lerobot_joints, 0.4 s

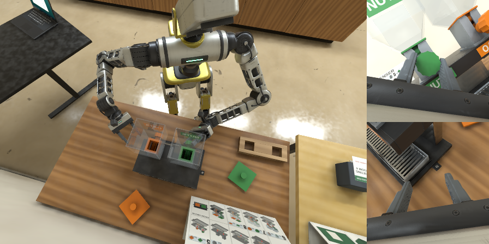R joints -49 44 43 132 79 -57 -28, 321 -354 118, 61 35 -71, 50 -87 0, 62. L joints 41 28 -88 103 -98 -44 87, 424 -71 191, 60 -70 39, -29 -65 -71, 40. Torso joints 367. Base. Camera 619 -130 933, -38 6 -92, 16 99 -1
{"right_j1.pos": -49.0, "right_j2.pos": 44.5, "right_j3.pos": 43.1, "right_j4.pos": 132.0, "right_j5.pos": 79.1, "right_j6.pos": -57.1, "right_j7.pos": -28.4, "right_grip.pos": 57, "left_j1.pos": 40.6, "left_j2.pos": 28.2, "left_j3.pos": -87.7, "left_j4.pos": 102.6, "left_j5.pos": -97.7, "left_j6.pos": -43.7, "left_j7.pos": 86.5, "left_grip.pos": 37, "t1.pos": 367.1, "forward.pos": 0.0, "left.pos": 0.0, "turn_left.pos": 0.0}

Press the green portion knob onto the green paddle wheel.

{"right_j1.pos": -49.0, "right_j2.pos": 44.5, "right_j3.pos": 43.1, "right_j4.pos": 132.0, "right_j5.pos": 79.1, "right_j6.pos": -57.1, "right_j7.pos": -28.4, "right_grip.pos": 57, "left_j1.pos": 40.4, "left_j2.pos": 28.3, "left_j3.pos": -87.5, "left_j4.pos": 103.0, "left_j5.pos": -96.9, "left_j6.pos": -43.3, "left_j7.pos": 86.1, "left_grip.pos": 56, "t1.pos": 367.0, "forward.pos": 0.1, "left.pos": -0.1, "turn_left.pos": 0.0}
